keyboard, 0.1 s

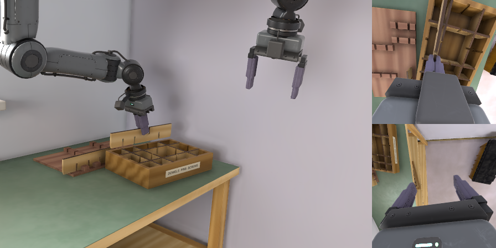R 205 84 829, 1 97 22, 90 9 -42, 94. L -122 301 1202, 20 95 24, 76 0 -65, 5. Base. Camera 420, 2 22 98, 100 -8 0

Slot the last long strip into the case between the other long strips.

L> d20 s8 e1 x5
